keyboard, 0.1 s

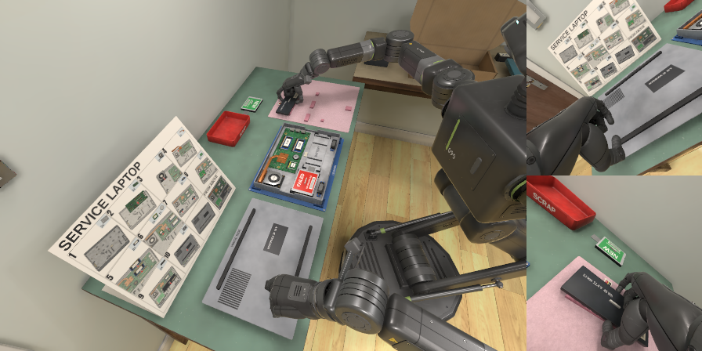R 99 687 1033, -1 100 1, -94 -1 35, 36, tips 17 14 113, 16 85 116, 6 45 63, -10 43 56, -22 42 51. L 35 626 175, -5 100 2, 94 6 -35, 11, tips 17 -28 106, 18 -66 108, 7 -43 74, -10 -40 66, -22 -39 59. Base. Camera 697, -2 76 65, 100 3 0

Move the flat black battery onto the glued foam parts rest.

R> z5 thumb -1 -2 2 index -1 1 2 middle 0 -1 3 ring 0 -1 2 little 0 -2 2
